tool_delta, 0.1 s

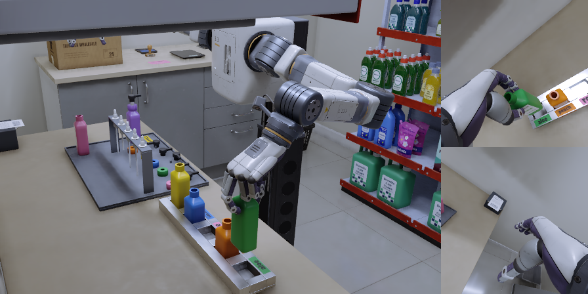R -498 315 1735, 0 100 0, -90 0 -43, 96, tips 15 -12 123, 21 106 124, 4 106 125, -13 107 122, -28 104 102. L 54 452 782, 0 100 1, 86 -1 51, 32, tips 15 -21 124, 24 -68 126, 6 -68 125, -10 -43 56, -22 -42 51. Base. Camera 640, 1 39 92, 100 -1 0

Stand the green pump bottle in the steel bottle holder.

R500501500t500500500 L492502539500500501485t502476494i498512497m500511496r500501500l501501500 B500500500
